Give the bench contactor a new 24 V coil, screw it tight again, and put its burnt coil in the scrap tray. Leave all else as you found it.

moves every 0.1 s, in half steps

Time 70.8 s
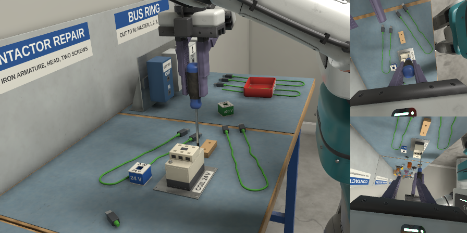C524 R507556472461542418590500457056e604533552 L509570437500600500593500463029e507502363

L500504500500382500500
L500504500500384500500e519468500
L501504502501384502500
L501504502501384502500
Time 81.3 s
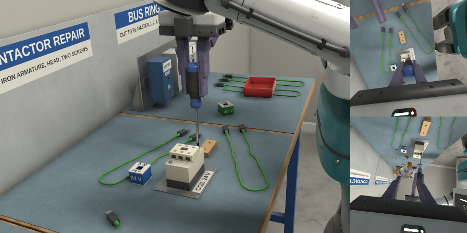C524 R507556472461542418590500457056e604533552 L509570437500600500593500463029e506504363

L500504500500382500500
L498504501500384500500e516472499
L500504500500384500500
L500504500500384500500
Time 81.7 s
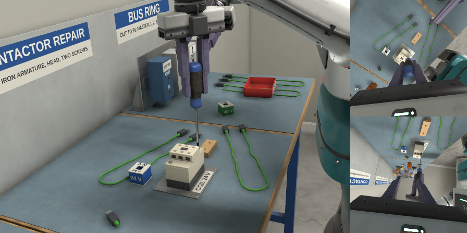C524 R507556472461542418590500457056e604533552 L509570437500600500588500548029e510498363

L501504502501384502500e520466502
L501504502500382500500
L501504502500382500500
L500504500500384500500
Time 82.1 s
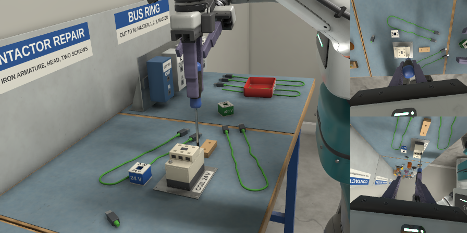C524 R507556472461542418590500457056e604533552 L509570438500600500520500598029e514492364

L500504500500384500500e530464510
L498504501500384500500
L499504502500384500500
L500504500500384500500
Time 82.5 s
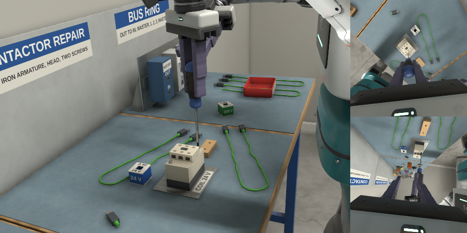C524 R507556472461542418590500457056e604533552 L509570438500600500438500579029e520485366

L500502500500392500500
L500496500500432500500
L501488502498482501500
L500488500498544501500
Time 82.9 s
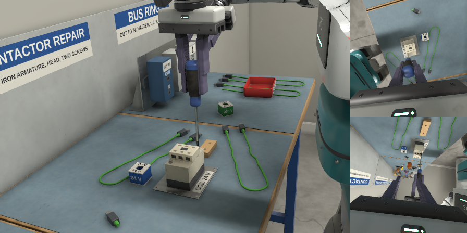C524 R507556472461542418590500457056e604533552 L509568438500600500415500553029e525480367

L500494500500592500500
L500500500502612499500
L500500500500614500500e471530486
L500500500500614500500
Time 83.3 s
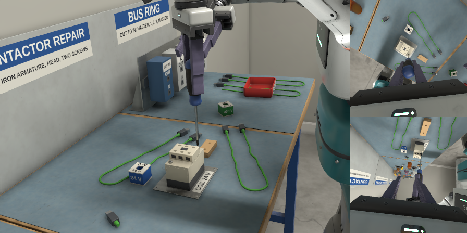C524 R507556472461542418590500457056e604533552 L509568438500600500482500598029e518486365

L500500500500614500500
L499500498500614500500
L499500498500614500500e481526493
L500500500500614500500
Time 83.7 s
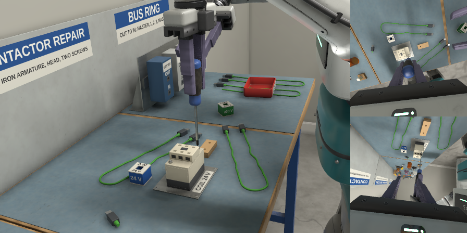C524 R507556472461542418590500457056e604533552 L508568438500600500563500578029e513493363

L500500500500616500500
L500500500500616500500
L499500498500614500500
L500500500500614500500e487524500
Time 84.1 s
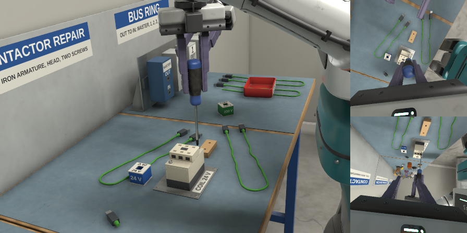C524 R507556472461542418590500457056e604533552 L508568437500600500600500502029e508500362

L500500500500614500500
L500498500500614500500
L500500500500616500500
L498500501498616501500
